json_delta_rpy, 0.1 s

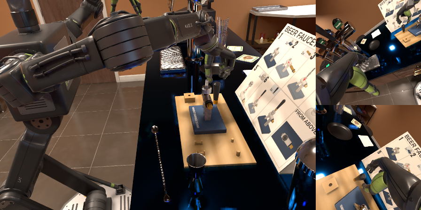R 608 -81 1072, 0 -1 -100, 92 39 0, 42, tips 15 18 124, 23 76 126, 6 75 125, -10 40 66, -21 39 59. L 322 261 1250, 0 0 -100, -100 0 0, 96, tips 15 12 123, 21 -106 124, 4 -106 125, -13 -107 122, -28 -104 102. Base. Camera 329 -750 1406, 8 85 -53, 99 -14 -8

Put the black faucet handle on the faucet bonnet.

{"right": {"position": {"x": 0.9, "y": 0.6, "z": -0.7}, "rotation": {"roll": 0.0, "pitch": 0.0, "yaw": 0.9}}}
